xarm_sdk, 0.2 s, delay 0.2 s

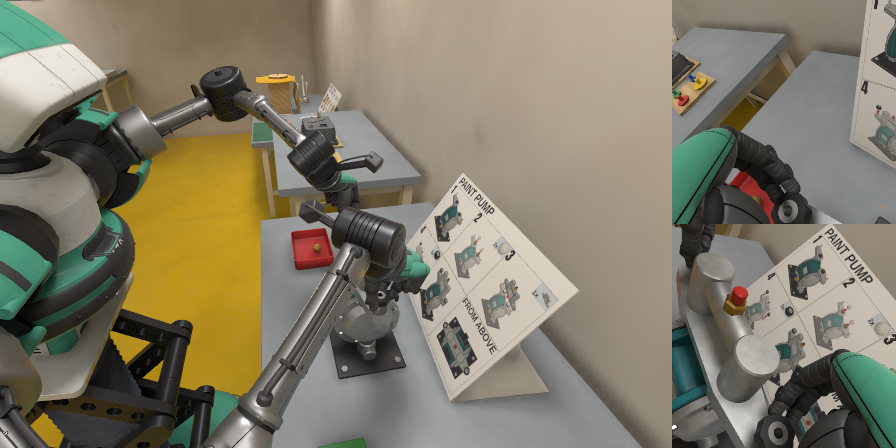R 550 -124 981, -7 9 -99, 77 64 0, 25, tips 15 24 124, 24 65 125, 6 63 125, -10 42 56, -22 42 51. L 550 110 985, 13 -4 -99, -45 -89 -2, 25, tips 15 -24 124, 23 -64 126, 6 -65 126, -10 -42 56, -22 -42 51. Base. Camera 403 -516 1386, 15 83 -54, 98 -19 -2
right.set_servo_cartesian([550.0, -124.3, 980.7, 179.9, -6.8, 129.5])
right.set_gripper_position(223)
right.move_thumb(14.6, 23.6, 124.0)
right.move_index(23.8, 64.6, 124.9)
right.move_middle(6.3, 63.0, 124.9)
right.move_ring(-9.9, 42.3, 56.0)
right.move_little(-21.8, 42.0, 50.9)
left.set_servo_cartesian([549.8, 109.6, 984.9, -178.7, -7.7, -26.9])
left.set_gripper_position(224)
left.move_thumb(15.2, -24.0, 124.4)
left.move_index(23.4, -63.6, 125.8)
left.move_middle(6.0, -65.1, 125.6)
left.move_ring(-9.9, -42.1, 55.9)
left.move_little(-21.8, -41.9, 50.5)
base.move(0.0, 0.0, 0.0)

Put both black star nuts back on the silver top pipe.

right.set_servo_cartesian([550.6, -124.2, 969.0, 179.9, -6.9, 129.4])
right.set_gripper_position(90)
right.move_thumb(16.1, 43.3, 118.9)
right.move_index(22.4, 55.1, 121.9)
right.move_middle(5.9, 54.2, 121.5)
right.move_ring(-10.4, 41.8, 56.6)
right.move_little(-21.5, 42.0, 50.8)
left.set_servo_cartesian([549.6, 109.8, 973.9, -178.7, -7.7, -26.9])
left.set_gripper_position(92)
left.move_thumb(16.3, -45.0, 118.5)
left.move_index(21.8, -52.4, 122.4)
left.move_middle(5.3, -53.9, 121.1)
left.move_ring(-10.0, -42.3, 55.7)
left.move_little(-21.5, -41.9, 50.4)
base.move(-0.1, -0.1, 0.0)
